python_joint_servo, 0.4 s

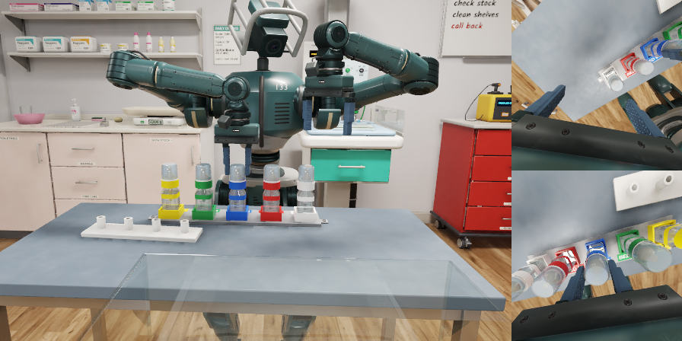R joints 109 26 -101 116 -76 80 -91, 361 -55 139, 1 0 -100, -4 -100 0, 42. L joints 108 42 -82 106 -71 105 -160, 407 165 258, 0 0 -100, -73 -68 0, 110. Torso joints 348. Base. Camera 1306 36 354, -97 -4 -22, -5 100 1
right.servo_j([1.898, 0.461, -1.770, 2.017, -1.333, 1.402, -1.591])
right.gripper.move(0.042)
left.servo_j([1.889, 0.736, -1.438, 1.847, -1.236, 1.836, -2.790])
left.gripper.move(0.110)
torso.move(0.348)
base.move(0.000, 0.000, 0.000)

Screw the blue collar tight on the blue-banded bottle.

right.servo_j([1.915, 0.466, -1.745, 2.010, -1.302, 1.426, -1.600])
right.gripper.move(0.032)
left.servo_j([1.891, 0.734, -1.438, 1.844, -1.234, 1.839, -2.791])
